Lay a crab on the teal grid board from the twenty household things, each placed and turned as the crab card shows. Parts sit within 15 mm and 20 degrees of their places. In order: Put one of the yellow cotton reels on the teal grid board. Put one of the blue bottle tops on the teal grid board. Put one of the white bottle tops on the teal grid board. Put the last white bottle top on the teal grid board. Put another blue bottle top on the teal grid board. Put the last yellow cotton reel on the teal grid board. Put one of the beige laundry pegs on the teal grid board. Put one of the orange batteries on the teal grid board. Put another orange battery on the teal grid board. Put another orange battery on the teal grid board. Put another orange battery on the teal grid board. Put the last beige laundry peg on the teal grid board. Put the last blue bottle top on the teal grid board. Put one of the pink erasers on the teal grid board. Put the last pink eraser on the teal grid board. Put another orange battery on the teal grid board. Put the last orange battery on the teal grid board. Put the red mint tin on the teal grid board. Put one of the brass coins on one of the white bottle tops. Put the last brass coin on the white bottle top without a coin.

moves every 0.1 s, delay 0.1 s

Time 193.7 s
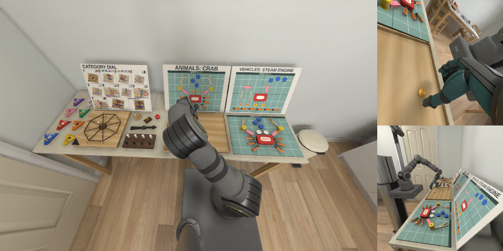C557 R518653333501600500569499427067t513499605i518579605m504579605e501564284

R499501500
hold
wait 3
R502499501
hold
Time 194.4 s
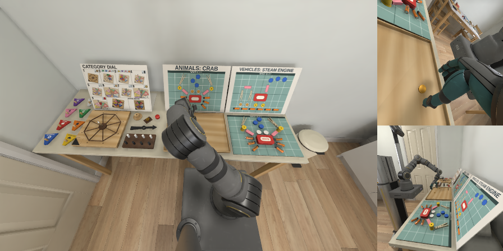C557 R517654332500600500569500428067t513499605i518579605m504579605e501564284

hold
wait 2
Rt500499500i499501500m500495499
Rt500496500i498505500m500478493
Rt500493499i496508499m500465478
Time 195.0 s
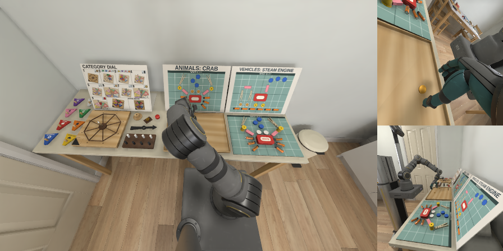C557 R517654333500600500569500428067t513499605i518580605m504576605e501564284

Rt500492499i496508499m501465466
Rt500494499m503478465
Ri498502499
Rm500498490
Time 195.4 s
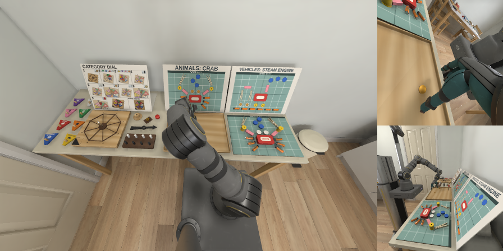C557 R517654333500600500569500428060t513490603i514588604m505538569e501564284

Rm500500497
R501501500t500502501i500497501
R501506500t500507501i500493498m500500499
R501512500t500510498i500488491
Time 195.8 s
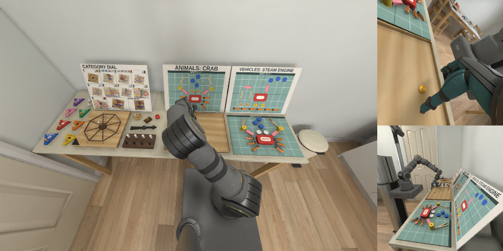C557 R517654333500600500569500428058t513490604i513585605m505537563e501564284

R501521500t500512494i500489489
R501527500i500490488
R501532501i501490493
R501532500t497498492i501491496
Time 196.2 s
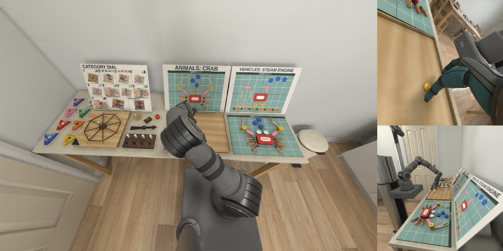C557 R517662333500600500569500428032t517509603i513569594m505537562e499568286

R501527500i500498499
R501519500t499499488i500497500
R501510500t500506492
Rt500509497i500499500
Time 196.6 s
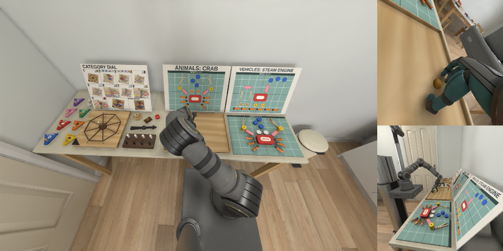C557 R517670333500600500569500428032t513506594i513563592m505537562e497573289

Rt500504500i501496499m500500499
Rt500506501i501493498m500500497
Rt501511498i502489496
Rt501510498i502490497m500500497
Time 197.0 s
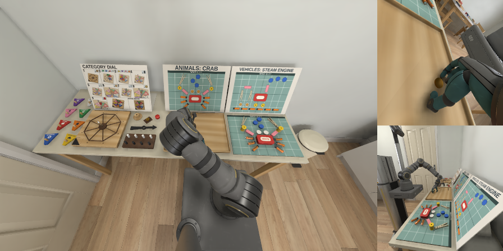C557 R517671333500600501569501428023t513512591i514558590m505537561e497574290

Rt500503499i500497501m500500497
Rt500498500
Rt500498501i499501503m500500497
Rt501500500
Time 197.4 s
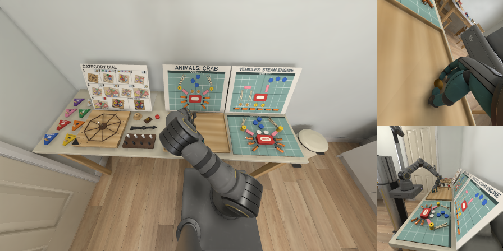C557 R517671333500600500569500428014t513518590i515551589m505537557e497574290

Ri500500502m500500499
Rt501501500m500500501
Rt500501500i500500501
Rt500501500i500500501
Rt500501500i500499501
Rt500501500
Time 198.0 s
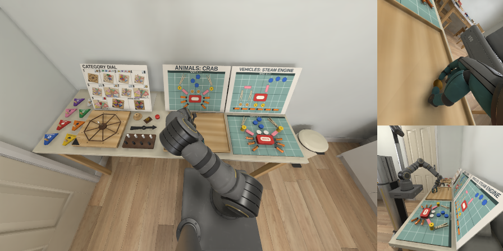C557 R517671333500600500569500428012t514519590i516550589m505537557e497574290

hold
Rt500501500
Ri500499501
hold
Rt500501499
Rt500502499
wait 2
R500500501
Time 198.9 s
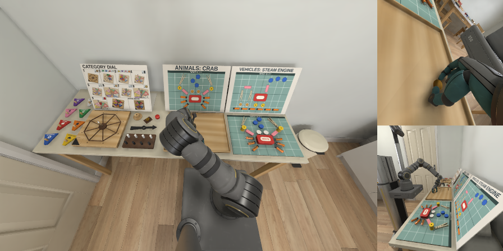C557 R517671333500600500569500428011t514520590i516550590m505537557e497574290

R500499501
R501497500
R501496500i500499501
R501493500t500501500
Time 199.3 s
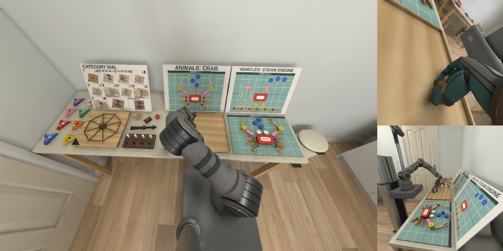C557 R517670333500600500569500428009t514521590i516549590m505537557e497574290

R501490500t500501500i500498500
R501484500t500501501i500499501m500500506
R501502500t500504501i500496501
Rt500504501
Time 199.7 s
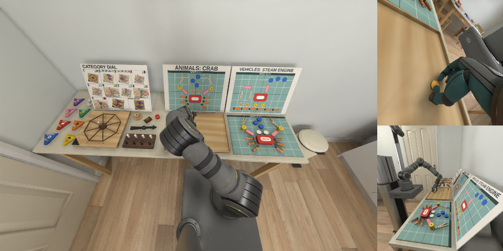C557 R517667333500600500569500428008t514522590i516548591m505537558e498572288

Rt501505500i501495500
Rt500505500
Rt500505500
Rt500500499i498509500
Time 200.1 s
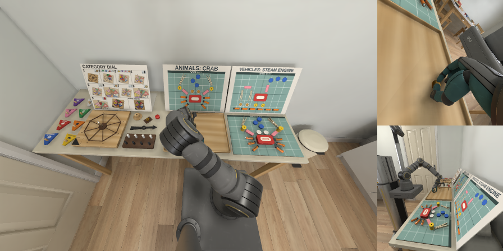C557 R517669332500600500569500428000t515527591i516543592m505537563e497573289

R500499501t500492501i498515500
R499499502t499488500i497518500
R498499502
R498499502
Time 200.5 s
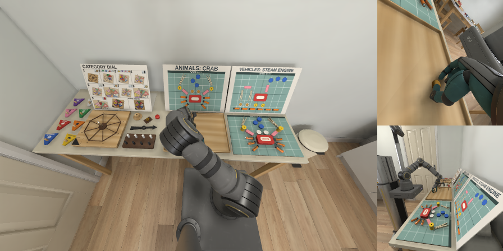C557 R517669333500600500569500428011t514523591i515555592m505537563e497573289

hold
hold
hold
R501502500
R501503500
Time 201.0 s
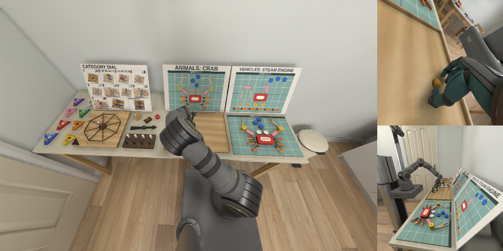C557 R516669333500600500569500428019t513517591i514562592m505537563e497573289

R501504500
R501504500
R501504500
R501503500
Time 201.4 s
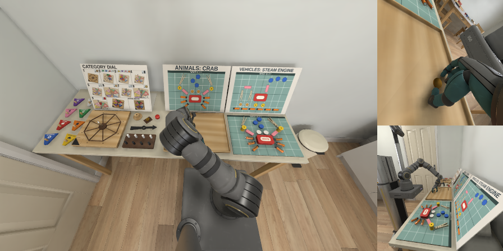C557 R516670333500600500569500428019t513517591i514562592m505537563e497574290

hold
hold
Rt501505500i501495500
hold
hold
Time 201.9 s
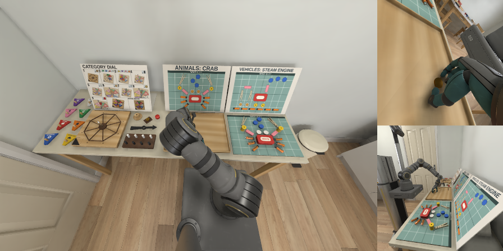C557 R516671333500600500569500428017t514519591i514560591m505537563e497574290

Ri500495501
hold
Rt500502500i500495501
Rt500502500i500495500
Rt500503500i500497500
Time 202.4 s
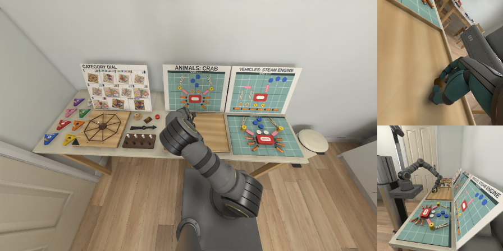C557 R516671333500600500569500428010t514523591i515553592m505537563e497574290

Rt500500499i500498499m500500499
Rt500501499m500500497
hold
R501500501t500503499i500497499m500500497
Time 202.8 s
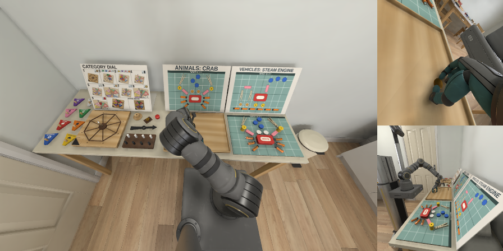C557 R516671333500600500569500428010t514523591i515553591m505537561e497574290

R501498501t500502499m500500497
R501496500
R501494500
R501491500
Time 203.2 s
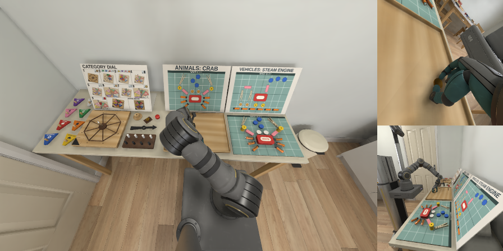C557 R516670333500600500569500428009t514523591i515553592m505537558e497574290

R501487500
R502482500
R508476501
R520471503500499500500
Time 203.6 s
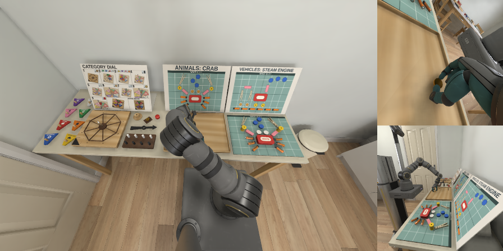C557 R517665333500600500569500428009t514523591i515553592m505537558e498571288

R535472506500497500500
R549479508500496500500
R558488509499495500500
R562495509500495500500
